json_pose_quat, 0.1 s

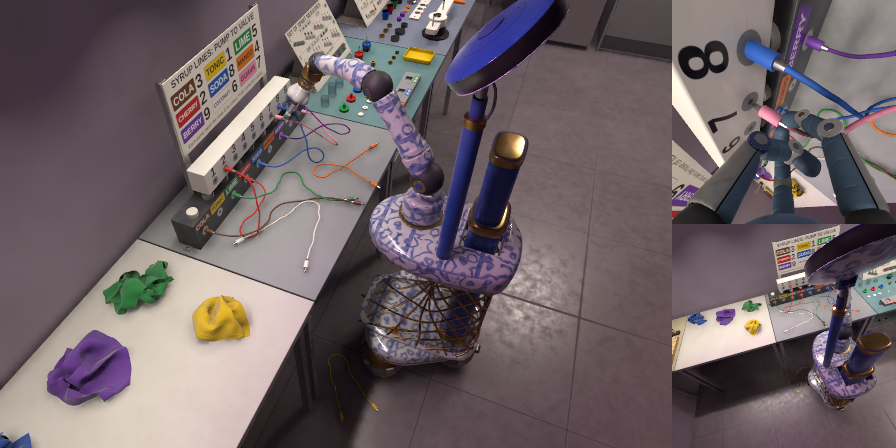R 660 -143 1046, 46 32 -82, -88 27 -39, 16, tips 0 28 101, 9 1 145, -9 3 145. Base. Camera -143 1226 2169, 27 -62 -74, -92 -39 -1
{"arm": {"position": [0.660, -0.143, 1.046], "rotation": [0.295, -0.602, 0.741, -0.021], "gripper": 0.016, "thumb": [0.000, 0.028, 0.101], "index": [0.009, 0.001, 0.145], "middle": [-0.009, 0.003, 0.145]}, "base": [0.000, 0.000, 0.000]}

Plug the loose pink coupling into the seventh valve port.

{"arm": {"position": [0.666, -0.143, 1.047], "rotation": [0.296, -0.602, 0.741, -0.022], "gripper": 0.001, "thumb": [0.000, 0.028, 0.102], "index": [-0.005, 0.000, 0.138], "middle": [0.004, 0.000, 0.138]}}
